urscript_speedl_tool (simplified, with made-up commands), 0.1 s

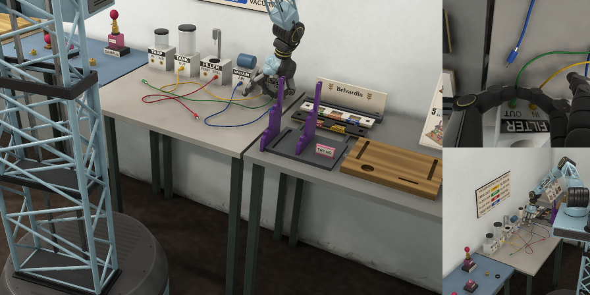R 218 796 1695, -8 98 18, -94 -14 30, 0, tips 0 -12 159, 30 102 173, 0 8 161, -30 102 173. Camera 830, 1 52 86, 100 -3 0

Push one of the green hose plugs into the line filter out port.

speedl(in_tool([-0.038, -0.008, -0.001, 0.00, 0.00, 0.00]), a=5)
rq_move(255)
set_thumb([0.000, 0.000, 0.000])
set_index([0.000, 0.000, 0.000])
set_middle([0.000, 0.000, 0.000])
set_ring([0.000, 0.000, 0.000])
